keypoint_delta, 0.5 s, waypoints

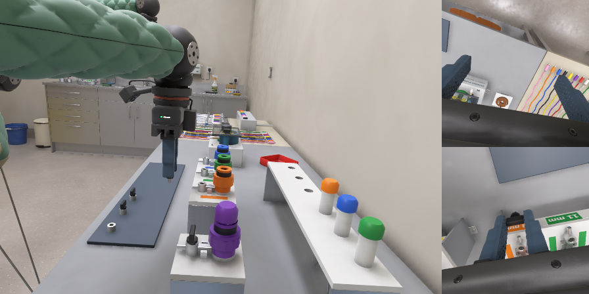R -85 179 484, 0 100 0, -1 0 100, 23. L -303 -31 1169, 0 100 0, -13 0 99, 110. Base. Camera 335, 2 26 96, 100 -7 0

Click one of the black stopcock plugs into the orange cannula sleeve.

R562490497501499522502499477 L500500500500501500500501500 B500500500
